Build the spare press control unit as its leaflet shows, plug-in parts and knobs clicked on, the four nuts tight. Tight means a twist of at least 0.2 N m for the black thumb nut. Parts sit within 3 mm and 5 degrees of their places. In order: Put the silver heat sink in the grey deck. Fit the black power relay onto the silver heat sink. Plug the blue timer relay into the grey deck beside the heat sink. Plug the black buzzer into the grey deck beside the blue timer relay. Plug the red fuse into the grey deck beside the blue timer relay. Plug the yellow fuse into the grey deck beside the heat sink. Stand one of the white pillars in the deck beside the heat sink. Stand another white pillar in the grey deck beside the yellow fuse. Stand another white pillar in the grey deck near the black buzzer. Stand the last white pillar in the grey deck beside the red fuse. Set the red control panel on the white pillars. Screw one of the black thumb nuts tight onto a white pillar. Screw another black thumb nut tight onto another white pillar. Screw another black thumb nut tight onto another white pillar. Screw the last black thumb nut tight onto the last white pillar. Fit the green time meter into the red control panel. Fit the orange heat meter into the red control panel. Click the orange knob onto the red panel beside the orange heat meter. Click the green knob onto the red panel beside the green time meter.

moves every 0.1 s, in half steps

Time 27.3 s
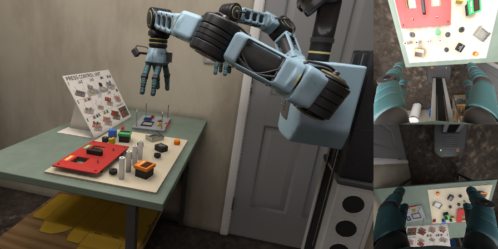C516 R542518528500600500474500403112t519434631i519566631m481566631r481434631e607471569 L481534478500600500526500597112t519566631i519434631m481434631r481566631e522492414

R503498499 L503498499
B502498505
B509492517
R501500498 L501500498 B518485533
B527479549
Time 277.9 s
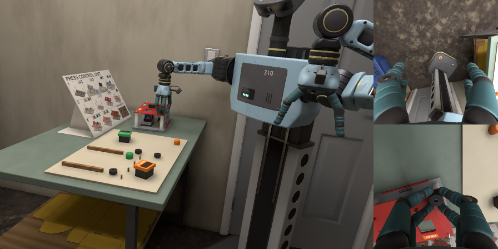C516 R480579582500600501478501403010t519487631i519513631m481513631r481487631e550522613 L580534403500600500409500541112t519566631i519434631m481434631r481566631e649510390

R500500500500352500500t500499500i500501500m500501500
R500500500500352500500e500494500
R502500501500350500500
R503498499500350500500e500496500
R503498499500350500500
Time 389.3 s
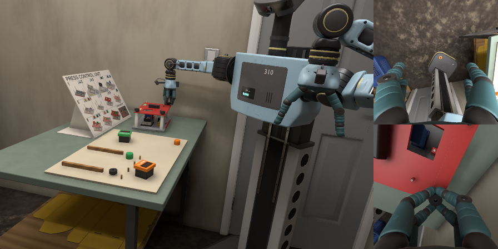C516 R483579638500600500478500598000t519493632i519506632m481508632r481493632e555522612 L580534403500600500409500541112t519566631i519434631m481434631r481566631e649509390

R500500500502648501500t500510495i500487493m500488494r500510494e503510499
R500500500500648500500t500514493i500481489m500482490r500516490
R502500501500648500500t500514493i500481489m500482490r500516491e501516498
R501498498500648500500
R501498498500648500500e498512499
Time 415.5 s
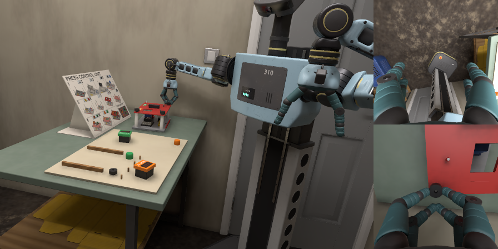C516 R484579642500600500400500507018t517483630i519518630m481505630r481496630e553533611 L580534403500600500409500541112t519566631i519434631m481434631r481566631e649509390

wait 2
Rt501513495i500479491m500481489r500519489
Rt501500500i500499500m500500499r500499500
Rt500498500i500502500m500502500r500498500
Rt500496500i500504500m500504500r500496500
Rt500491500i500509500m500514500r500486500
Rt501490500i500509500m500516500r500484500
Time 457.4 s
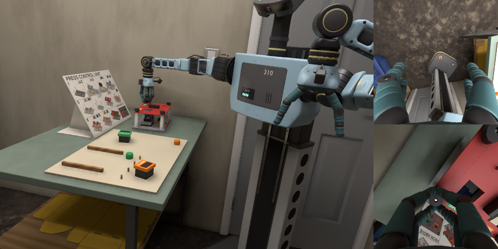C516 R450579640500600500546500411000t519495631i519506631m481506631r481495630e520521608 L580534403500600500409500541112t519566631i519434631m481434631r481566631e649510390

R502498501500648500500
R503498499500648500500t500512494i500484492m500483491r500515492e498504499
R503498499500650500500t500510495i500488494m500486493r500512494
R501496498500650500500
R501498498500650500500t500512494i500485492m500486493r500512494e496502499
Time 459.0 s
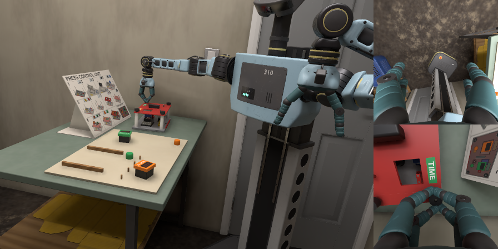C516 R450579640501600500401501513000t519492633i519501629m481508632r481500628e519523608 L580534403500600500409500541112t519566631i519434631m481434631r481566631e649509390

R502498501500488500500t499488498i500518502m500511499r500480503
R502498501499478502500t499482499i500524503m500517499r500475503
R501496503499468502500i500527504m500518501r500472504
R501498509500460500500i500518502m500510501r500480502
R501498511500460500500i500506500m500504500r500493500
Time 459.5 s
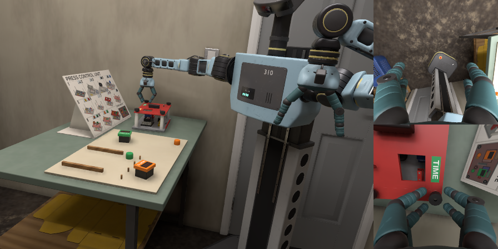C516 R450579640500600500400500496034t518475631i519525631m481524631r481474631e519522608 L580534403500600500409500541112t519566631i519434631m481434631r481566631e649509390

R501500511500468500500r500500501
R499498510502472501500i500498500r500503500
R496498511502466501500
R494498513502460501500
R492498512500460500500
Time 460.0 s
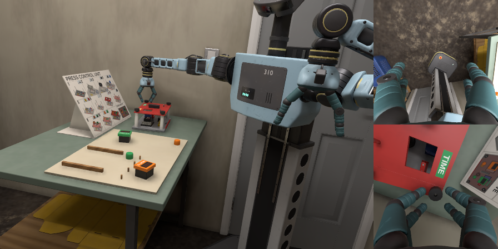C516 R449579643500600500405500470035t518475631i519525631m481525631r481474631e516521606 L580534403500600500409500541112t519566631i519434631m481434631r481566631e649509390

R493498508500470500500
R496498505500482500500
hold
hold
hold
Rt500504500i500495500m500495500r500505500
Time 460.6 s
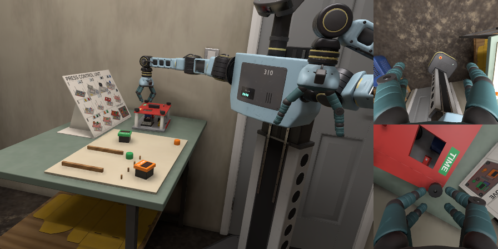C516 R448579644500600500410500457035t518475631i519525631m481525631r481474631e514521605 L580534403500600500409500541112t519566631i519434631m481434631r481566631e649509390

R503498499
Rt500504500i500495500m500495500r500505500
Rt500504500i500495500m500495500r500505500
Rt500504500i500495500m500495500r500505500
Rt500504500i500498500m500495500r500505500
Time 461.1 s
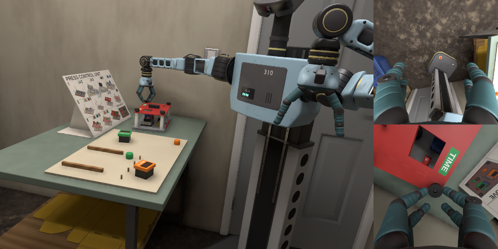C516 R448579644500600500410500457023t518480631i519519631m481518631r481482631e514521605 L580534403500600500409500541112t519566631i519434631m481434631r481566631e649509390

Rt500499500i500500499m500495500r500505500
Rm500495500r500505500
Rm500495500r500505500
Rm500495500r500505500
Ri500501500m500495500r500505500
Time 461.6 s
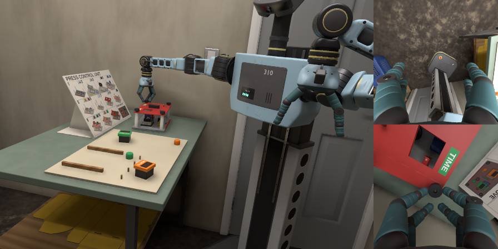C516 R448579644500600500410500457025t518479631i519520631m481512631r481488631e514521605 L580534403500600500409500541112t519566631i519434631m481434631r481566631e649509390

Rm500495500r500505500
Rm500495500r500505500
Ri500499500m500499500r500501500
Rt500511496i500483494m500485492r500515492
Rt500504500i500496500m500497499r500503499
Rt500503500i500495499m500494498r500506498
Rt500513495i500480491m500479488r500521488
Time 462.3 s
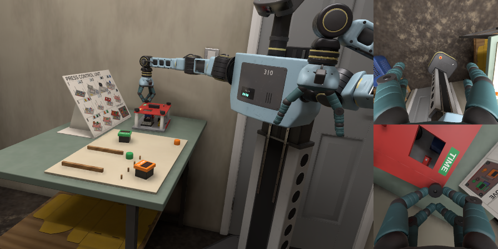C516 R448579644500600500410500457022t518481631i519519631m481506631r481494631e514521605 L580534403500600500409500541112t519566631i519434631m481434631r481566631e649509390

Rt500523489i500466481m500467476r500534476
Rt501525486i500462476m500464470r500537470
R503498499500504500500t501525487i500462476m500463470
R504498499500518500500m500464471
R508496501500536500500t500524488
R510496501500552500500
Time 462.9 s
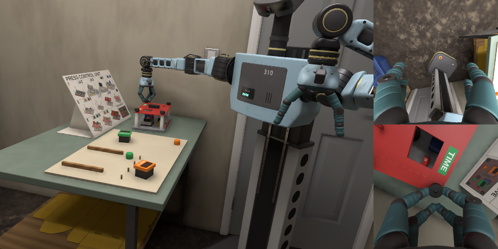C516 R449579644500600500406500465019t518483630i519518630m481504630r481495630e514521605 L580534403500600500409500541112t519566631i519434631m481434631r481566631e649509390

R512496502500560500500e513506504
R513496500500562500500e511508506
R513498500500558500500
R509498499500542500500
hold
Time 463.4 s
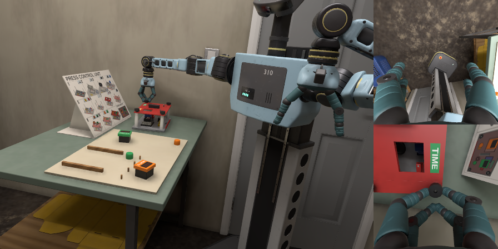C516 R450579645500600500400500504019t517483629i519518630m481504630r481495630e517522607 L580534403500600500409500541112t519566631i519434631m481434631r481566631e649509390

hold
R501496496
hold
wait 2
Rt501512495i500479491m500479488r500521488
Rt499500500i500501500m500501500r500501500
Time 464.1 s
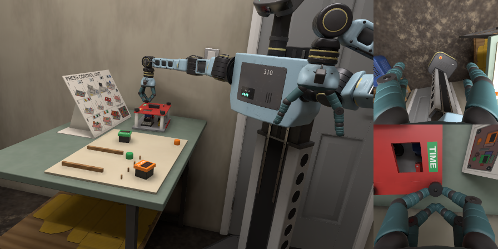C516 R451579645500600500400500508019t518483629i519518630m481505630r481495631e517522607 L580534403500600500409500541112t519566631i519434631m481434631r481566631e649510390

Rt500498500i500502500m500502500r500498500
Rt500496500i500504500m500504500r500496500
Rt501491500i500508500m500513500r500486500
Rt501490501i500509500m500517500r500483500
Rt501493501i500505500
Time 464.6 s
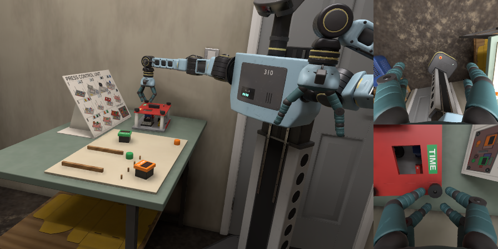C516 R450579644500600500400500508039t518472630i519527631m481519631r481481631e517522607 L580534403500600500409500541112t519566631i519434631m481434631r481566631e649509390

Rt501500501i500499500
Rt500504500r500496500
Rt500504500
Ri500499500m500501500
hold
hold
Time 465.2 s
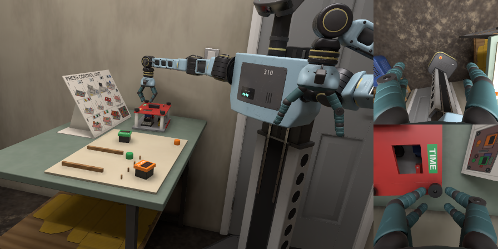C516 R450579644500600500400500508034t518475631i519525631m481525631r481475631e517522607 L580534403500600500409500541112t519566631i519434631m481434631r481566631e649509390

R500498500500478500500
R496498499500460500500
R496498499500456500500
R496498499500466500500
R494498498500462500500
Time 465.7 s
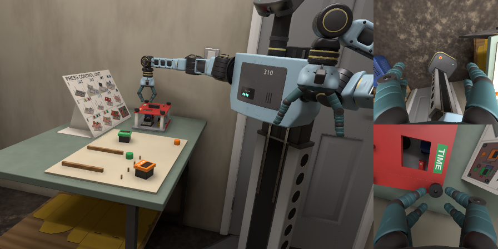C516 R450579644500600500401500487034t518475631i519525631m481525631r481475631e516521606 L580534403500600500409500541112t519566631i519434631m481434631r481566631e649509390

R494498498500454500500
R496498499502462501500
R499498497502478501500
R501498498
hold
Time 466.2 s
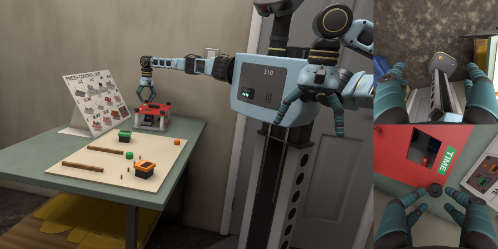C516 R448579644500600500406501465034t518475631i519525631m481525631r481475631e515521606 L580534403500600500409500541112t519566631i519434631m481434631r481566631e649509390

hold
Rt500504500i500496500m500495500r500505500
hold
Rt500504500r500505500
Rt500504500i500496500m500495500r500505500
Rt500504500i500496500m500495500r500505500
Rt500504500m500495500r500505500
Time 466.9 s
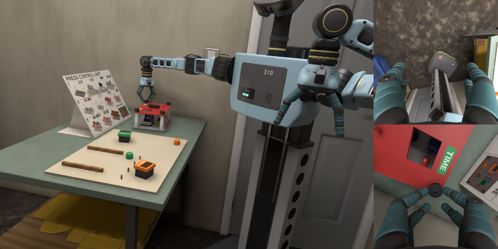C516 R449579644500600500406501465023t518480631i519520631m481518631r481482631e514521606 L580534403500600500409500541112t519566631i519434631m481434631r481566631e649509390

Rt500499500i500501500m500495500r500505500
Rm500495500r500505500
Ri500501500m500495500r500505500
Rm500495500r500505500
Rm500495500r500505500
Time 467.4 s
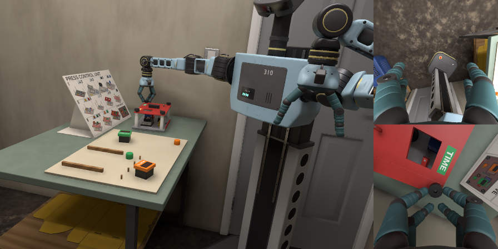C516 R448579644500600500406501465025t518479631i519520631m481511631r481489631e514521606 L580534403500600500409500541112t519566631i519434631m481434631r481566631e649509390

Rm500495500r500505500
Rm500495500r500505500
Rt500501500i500499500m500499500r500501500
Rt500512496i500483494m500485492r500516491
Rt500522491i500468485m500471481r500529480
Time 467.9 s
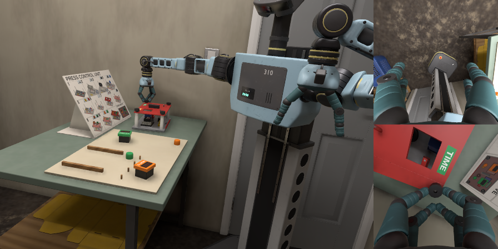C516 R448579644500600500406501465020t518482630i519518630m481506630r481495630e514521606 L580534403500600500409500541112t519566631i519434631m481434631r481566631e649509390

Rt500527486i500461476m500464471r500536470
Rr500535472
R503498499499502502500
R504496499499518502500
R508496501500536500500
R510496501500552500500e505508504
R512498502500560500500
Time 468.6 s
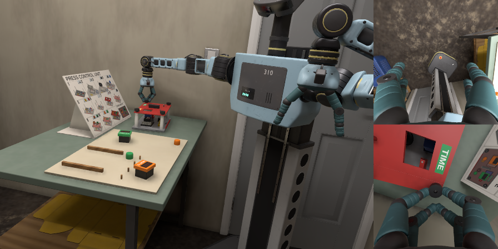C516 R449579644500600500402500481018t517483630i519517630m481505630r481496630e516521606 L580534403500600500409500541112t519566631i519434631m481434631r481566631e649509390

R513498500500562500500
R513498500500558500500
R509496499498542499500
hold
hold
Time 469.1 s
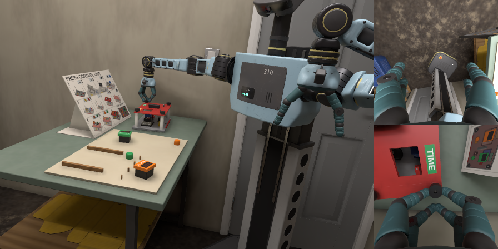C516 R451579644500600500401500515018t516483630i519517630m481505630r481496630e518522607 L580534403500600500409500541112t519566631i519434631m481434631r481566631e649509390

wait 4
R504494501
Ri499462476
Rt503525488i499462476
Ri498462476
Ri498462476
Ri498462475
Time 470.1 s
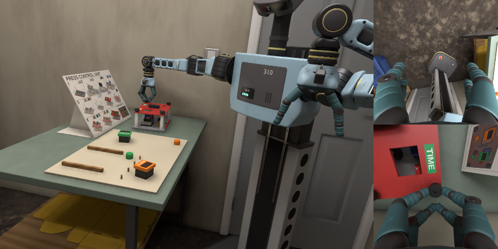C516 R451579645500600500401500515019t518483630i519517630m481505630r481496630e518522607 L580534403500600500409500541112t519566631i519434631m481434631r481566631e649509390

Ri498462475
Rt501513495i499479491m500480489r500520489
Rt499500500i500500501m500499500r500499500
Rt500498500i500502500m500502500r500498500
Rt500496500i500504500m500504500r500496500
Rt501491500i500508499m500514500r500487500
Rt501491500i500509499m500516500r500484500
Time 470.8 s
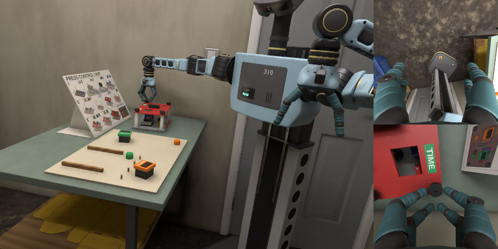C516 R451579645500600500401500516033t518475630i519524631m481514631r481487631e517522607 L580534403500600500409500541112t519566631i519434631m481434631r481566631e649509390

Rt501496500i500505500m500514500r500486500
Rt501502500i500499500m500508500
Rr500496500
hold
Rm500501500
hold
Rt500500501
R503498499
R503494499t500493500i500507500m500507500r500493500
